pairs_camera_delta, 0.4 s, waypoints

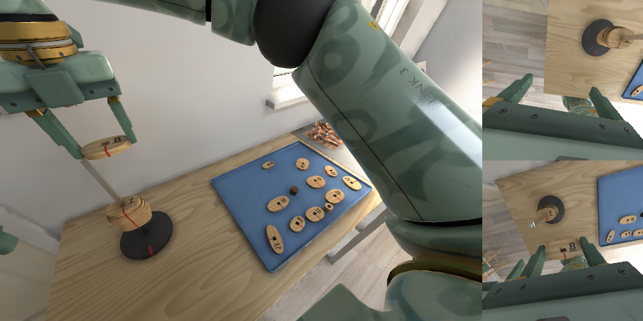R -225 -30 265, 0 74 67, 84 -37 41, 65. L -364 127 189, 0 74 67, 88 -32 35, 110. Base. Head -28 42. Camera 519, 0 -74 -67

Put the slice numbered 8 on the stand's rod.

R: position x=+1 y=-1 z=+1 rotation rx=-0.1 ry=+0.0 rz=+0.1 grip=-2 | L: position x=+1 y=-1 z=+1 rotation rx=+0.0 ry=-0.1 rz=+0.1 | base forward=-5 left=+58 turn_left=+0.0
